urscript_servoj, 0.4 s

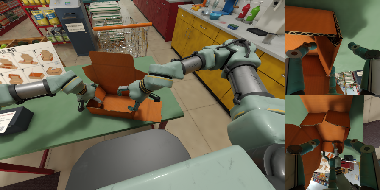R joints 92 37 -94 138 -144 78 142, 422 -32 143, 39 44 -81, -60 79 15, 72, tips 0 -46 147, 38 22 147, -37 21 147. L joints 88 40 -102 109 -141 78 158, 559 165 45, 40 -8 -91, -18 97 -16, 91, tips 0 54 146, 47 -27 147, -46 -27 146. Torso joints 319. Base. Camera 100 -20 549, 62 -16 -77, -25 -97 0
servoj([1.6081, 0.6520, -1.6487, 2.4164, -2.5181, 1.3599, 2.4829]) # right
rq_move(125) # right
set_thumb([0.000, -0.046, 0.147]) # right
set_index([0.038, 0.022, 0.147]) # right
set_middle([-0.037, 0.021, 0.147]) # right
servoj([1.5331, 0.6944, -1.7885, 1.9020, -2.4644, 1.3649, 2.7505]) # left
rq_move(91) # left
set_thumb([0.000, 0.054, 0.146]) # left
set_index([0.047, -0.027, 0.147]) # left
set_middle([-0.046, -0.027, 0.146]) # left
set_torso([0.319])
set_base([0.000, 0.000, 0.0000])

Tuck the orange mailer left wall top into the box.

servoj([1.7979, 0.1700, -1.7352, 2.2395, -2.4404, 1.8097, 2.6161]) # right
rq_move(122) # right
set_thumb([0.000, -0.045, 0.147]) # right
set_index([0.039, 0.022, 0.147]) # right
set_middle([-0.039, 0.022, 0.147]) # right
servoj([1.5325, 0.6936, -1.7889, 1.9033, -2.4693, 1.3659, 2.7508]) # left
rq_move(93) # left
set_index([0.045, -0.025, 0.147]) # left
set_middle([-0.045, -0.027, 0.147]) # left
